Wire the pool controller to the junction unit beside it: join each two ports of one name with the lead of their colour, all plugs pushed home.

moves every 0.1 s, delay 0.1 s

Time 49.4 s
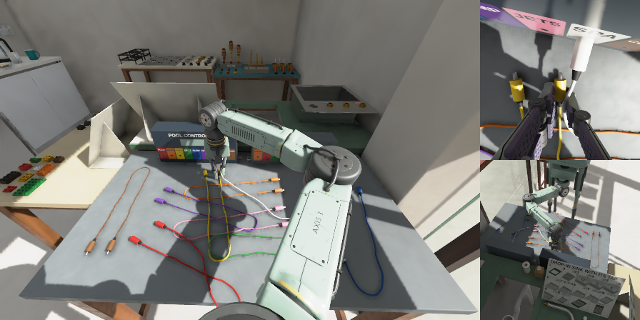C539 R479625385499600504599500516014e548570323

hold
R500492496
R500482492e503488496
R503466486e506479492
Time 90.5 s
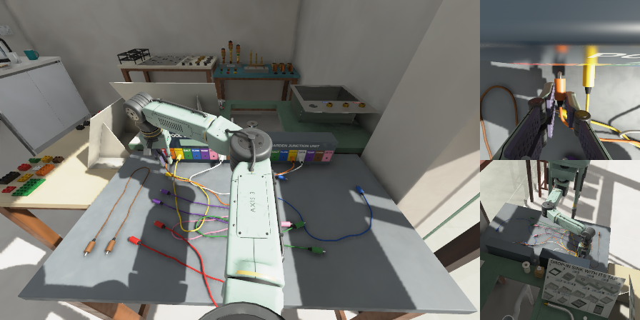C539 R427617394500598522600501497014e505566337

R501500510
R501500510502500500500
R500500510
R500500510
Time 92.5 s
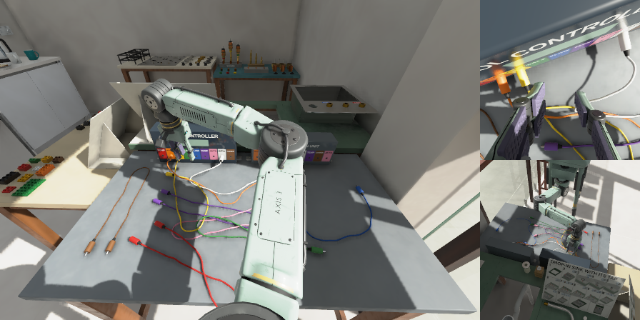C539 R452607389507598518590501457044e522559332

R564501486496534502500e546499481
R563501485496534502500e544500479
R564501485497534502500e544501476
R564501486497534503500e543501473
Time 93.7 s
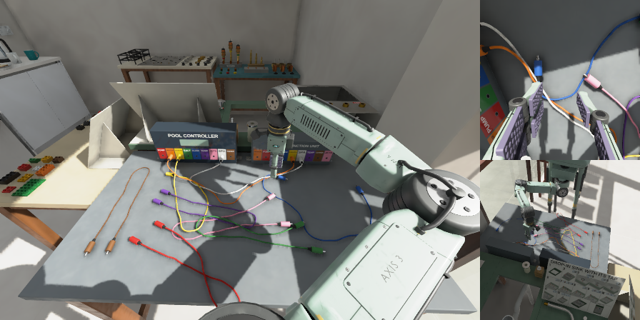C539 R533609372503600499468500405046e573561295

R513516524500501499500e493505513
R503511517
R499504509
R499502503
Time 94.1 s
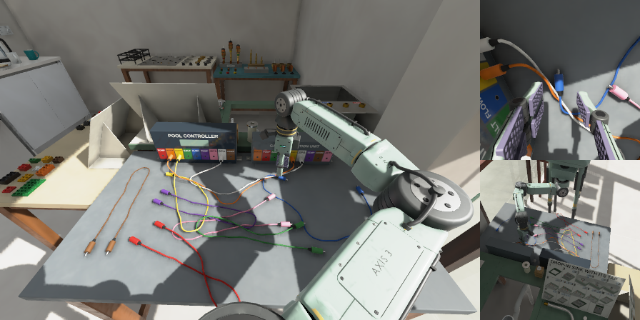C539 R538614380503600499465500406046e572565298

hold
hold
R506501497500499500475
R514501494500498501500
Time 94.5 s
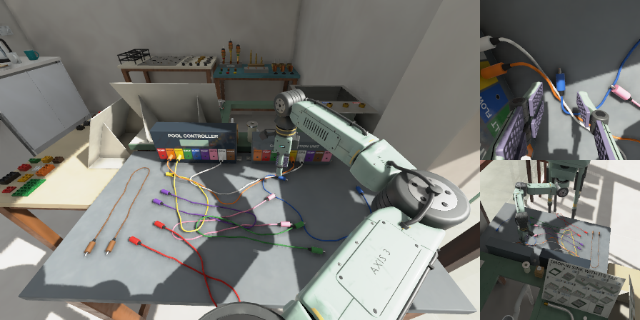C539 R538615380503600499466500406046e572565299

R520502491500497502500
R522503490501496502500
R519511491501496502500
R513518494500497501500e507510491
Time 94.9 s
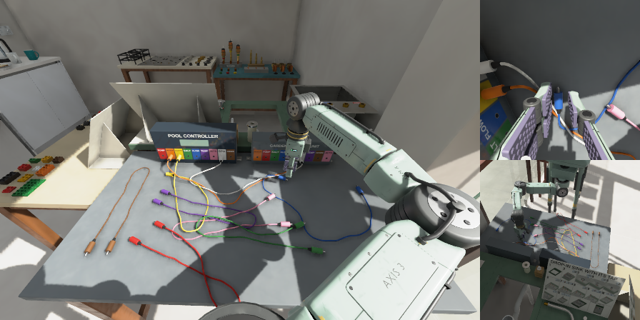C539 R545616377501600500470500405022e576567293

R507521499e503509497
R503520502500499500500e501507500
R501514503
R500509503
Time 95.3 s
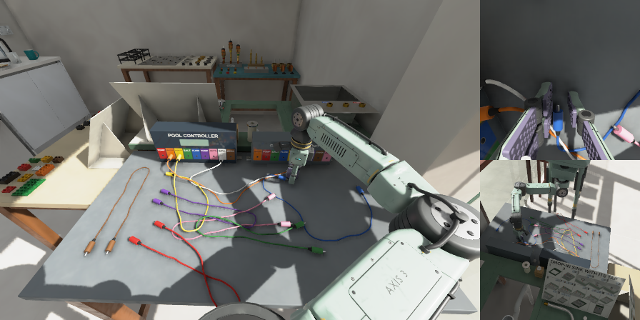C539 R549624376500600500473500404021e578571291

R493504504
R485501505
R479501506
R478502506
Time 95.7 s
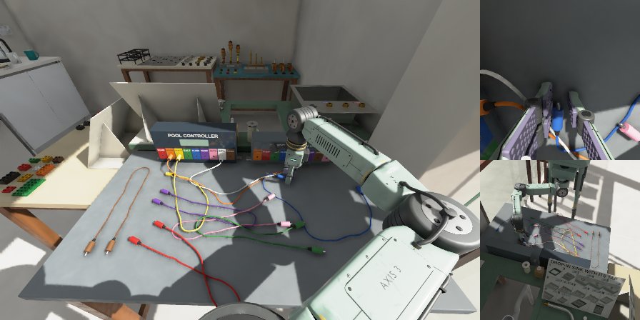C539 R545626378500600500473500404021e577572293

R479502506
R482502505
R488502503
hold
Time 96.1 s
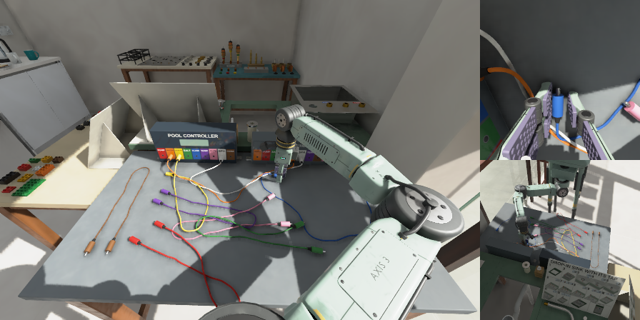C539 R538626380500600500473500404021e574572298

hold
R499502500500500501479
hold
hold
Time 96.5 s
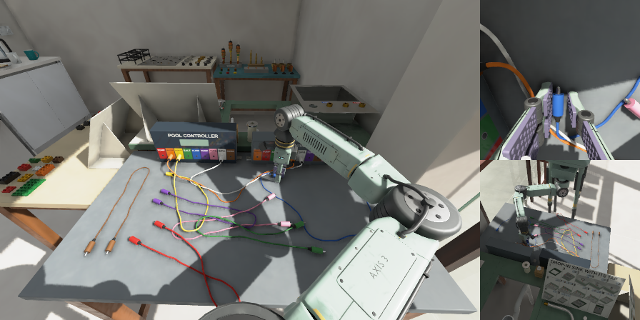C539 R537626380500600500473500404018e574572298

hold
hold
hold
hold
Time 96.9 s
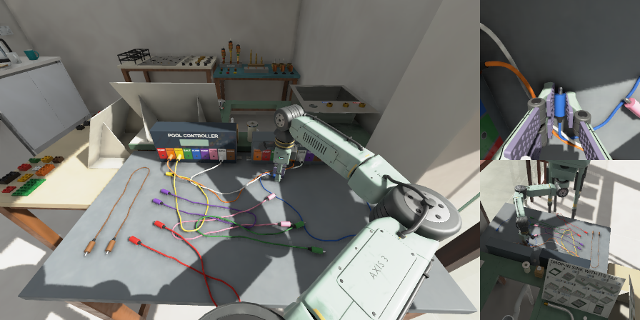C539 R537626380500600500473500404014e574573298

hold
hold
hold
R507500499e502495496
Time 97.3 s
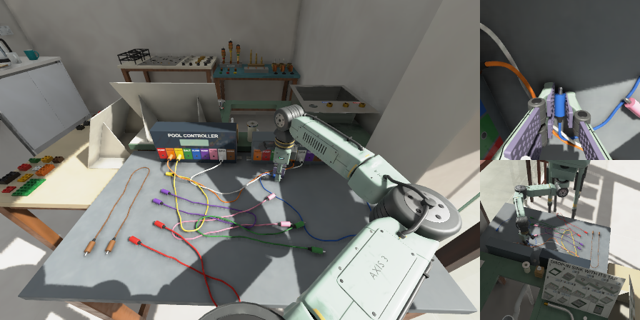C539 R537626380500600500473500404013e574573298

R513499497e504495493
R515500496
R511501497
R506501498
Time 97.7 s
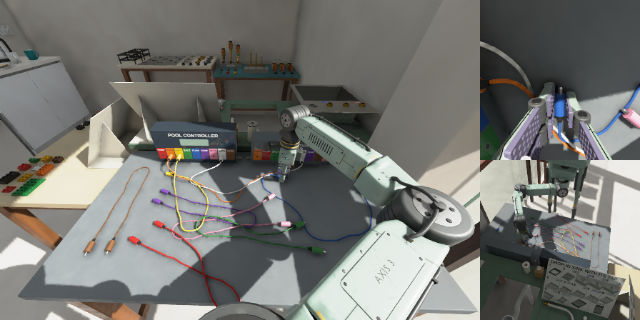C539 R541626379499600500473500404013e575571296

R503501499500500499510
hold
hold
hold
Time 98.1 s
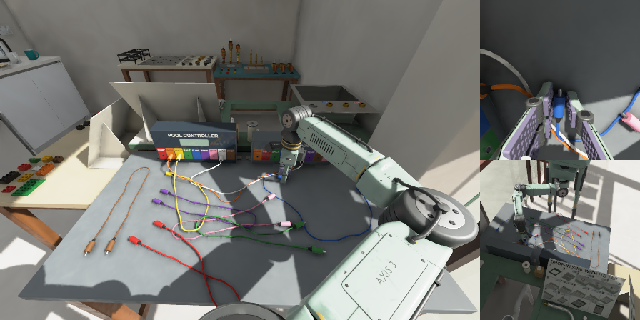C539 R542626379500600500473500404019e576571295

R500502501
R496501502
R491500502
R489500503
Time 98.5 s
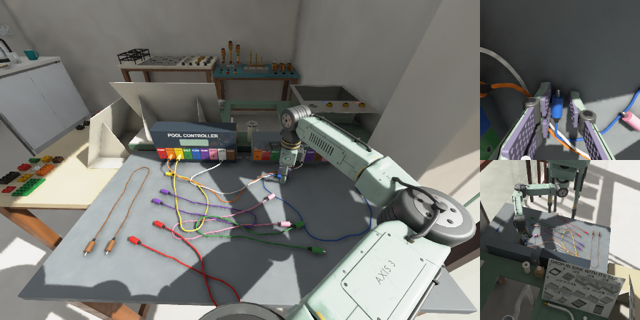C539 R541626379500600500473500404024e576571295

R491499503
hold
hold
R500500500500500500477
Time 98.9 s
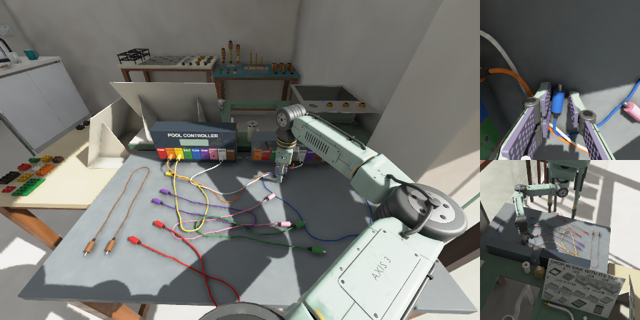C539 R538625380500600500473500404024e575571297

hold
hold
hold
hold
hold
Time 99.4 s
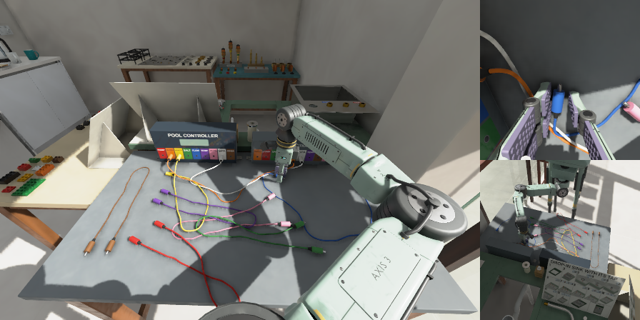C539 R538625380500600500473500404022e575571297

hold
hold
hold
hold
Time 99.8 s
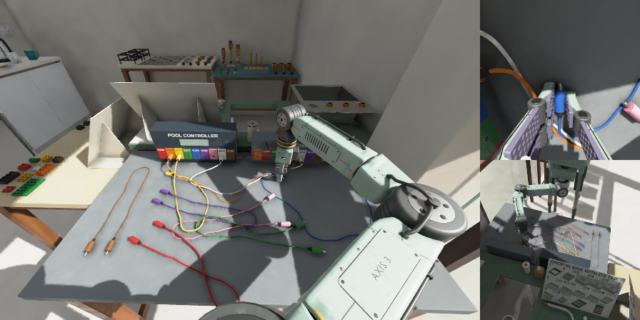C539 R538625380500600500473500404014e575571297

hold
hold
R508496496
R517493491
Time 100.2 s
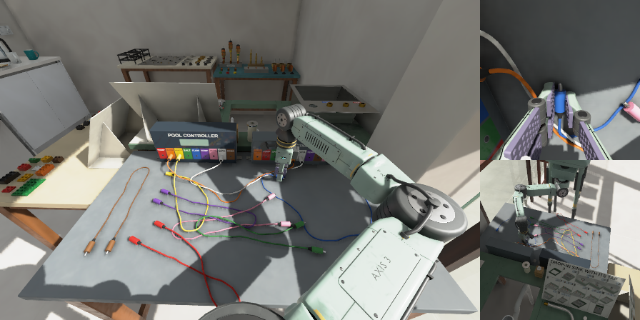C539 R538625380500600500473500404014e575571297

R526493487499500498500
R531496485e510493481
R526499488499500498500
R519501491
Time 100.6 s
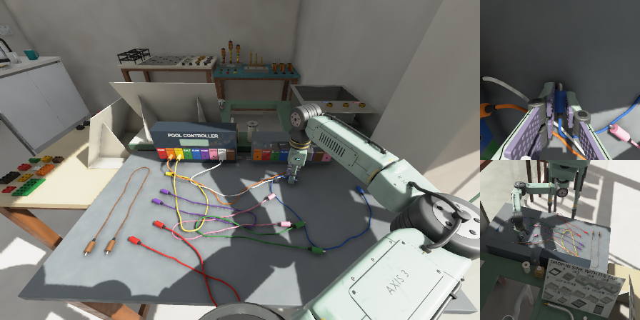C539 R550623374502600500473500404014e578570290

R503504498
R490506503
R485506505
R488505505
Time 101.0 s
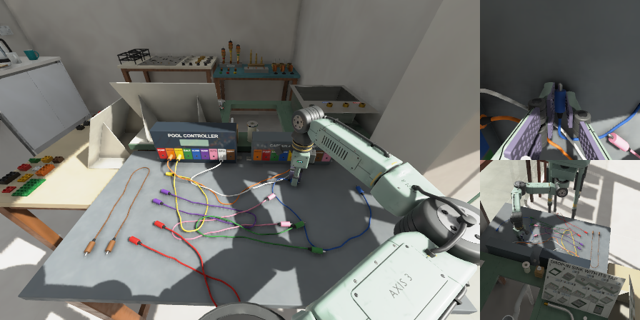C539 R550625373503600499473500404014e579570289

R493503503
R498501501500500500510
hold
hold
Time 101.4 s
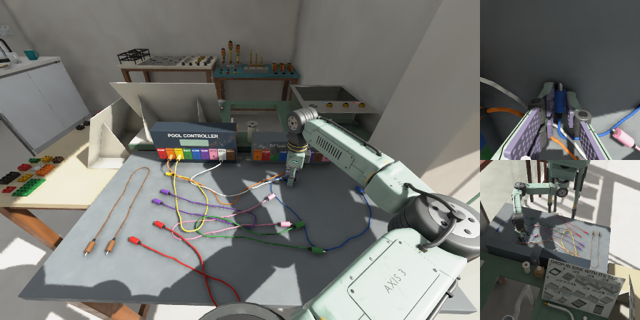C539 R548626374504600499473500404017e578571291

hold
R499501500
R493501502
R487501504
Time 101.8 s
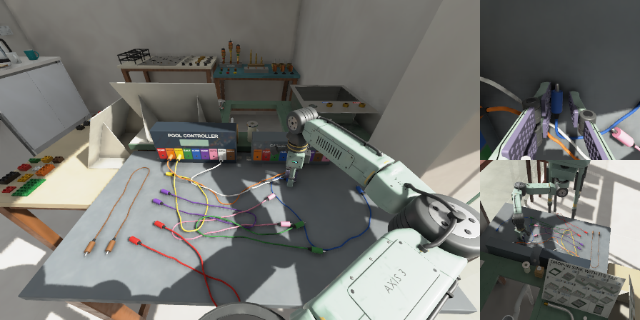C539 R548626374503600499473500404024e578571291

R489502503
hold
hold
R499502500500500500476
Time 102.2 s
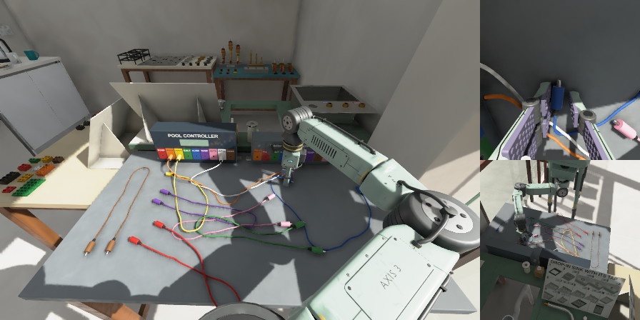C539 R544626376504600499473500404024e577571293

hold
hold
hold
hold
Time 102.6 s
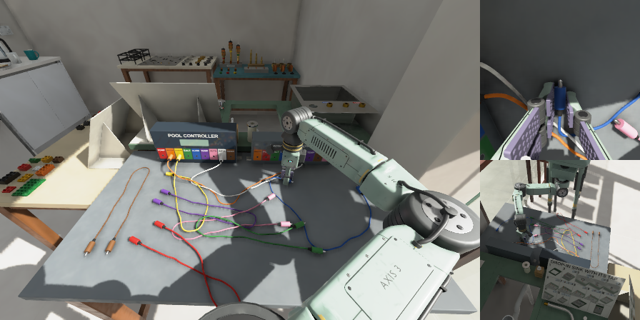C539 R544626376504600500472501404014e577571293

hold
hold
hold
hold
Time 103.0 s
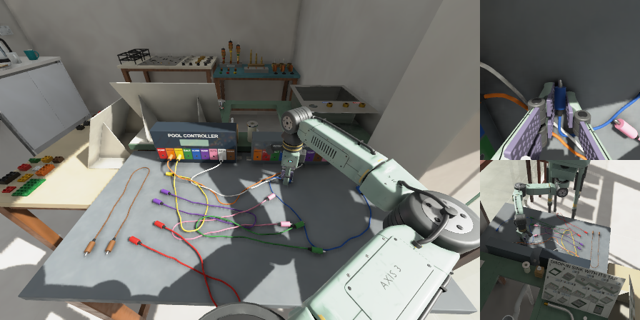C539 R544626376504600500472501404014e577571293

hold
R500492500
R500483500499498500500
R500476501500486499500e497486501
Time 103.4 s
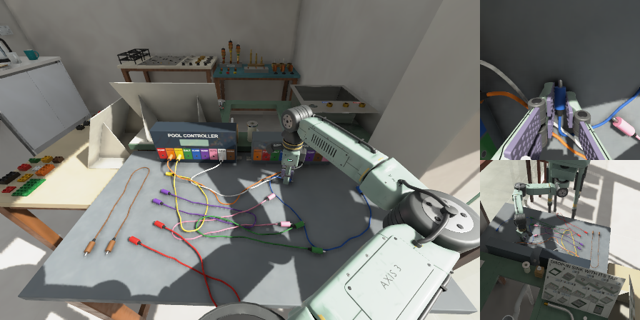C539 R544623376504600499473500404013e577571293

R500475501500473498500e497485500
R500478501500466498500e498489500
R500484501500464498500e499494500
R500487503500463497500e499495500
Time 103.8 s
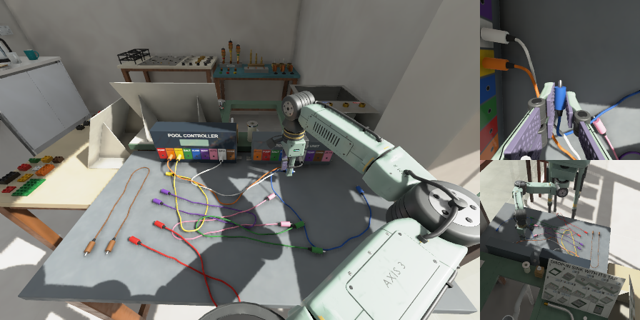C539 R544614376506600501513500401013e576566293

R500487504501461497500e499495500
R500488507501461497500
R501490509502462498500
R501494511502462498500
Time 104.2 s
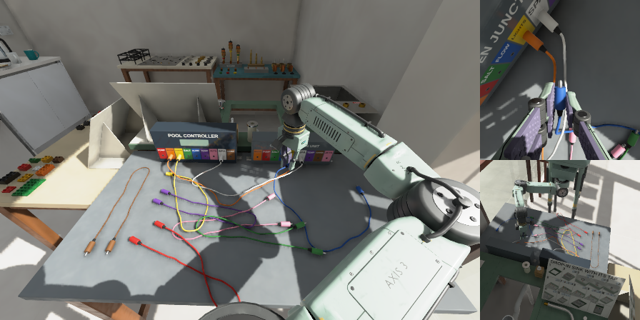C539 R544608379508599507566500425013e576564293

R501499513502462498500e500504501
R500503514503462499500e501505500
R500508514503464499500
R501517516502472499500
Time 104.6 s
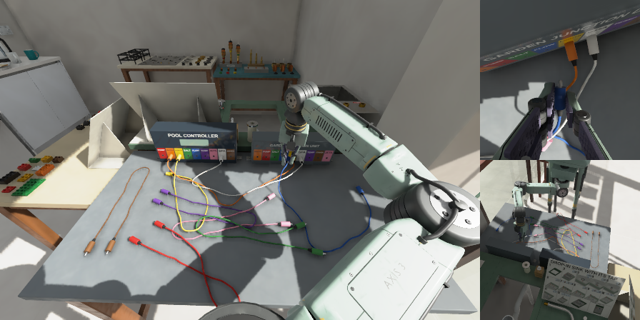C539 R544608384504599514596500473013e576566294

R501523518501481500500
R500521514501491500500
R500514508
R500507503
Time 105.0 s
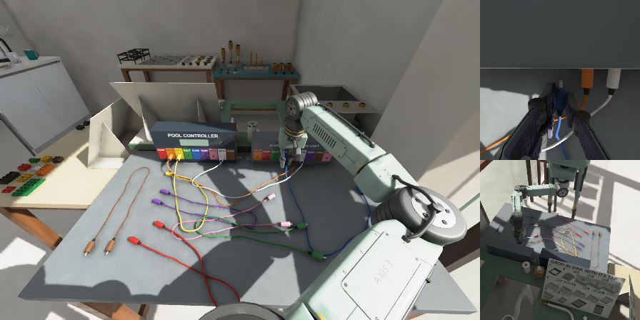C539 R545617391501599516600500497013e575573297

hold
hold
hold
hold
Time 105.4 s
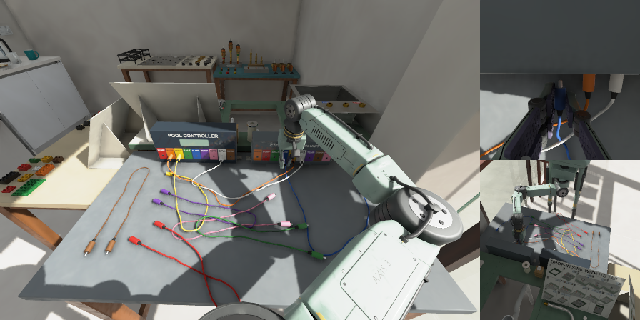C539 R545618391501599517600500497013e575574297

R501500504500499500500
R501500508
R500500509
R500500508501500500500e496497506
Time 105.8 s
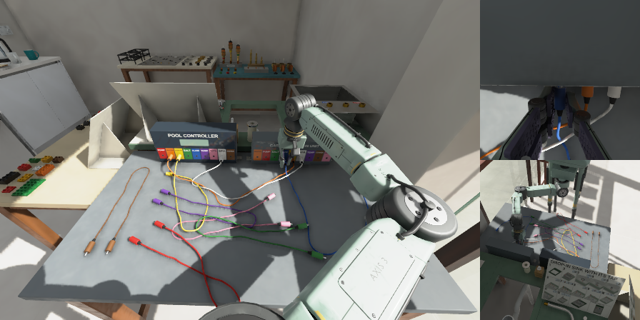C539 R545618393500599516600500498013e574574299

R500500506e498496502
R500499506
R500499505
R500499505
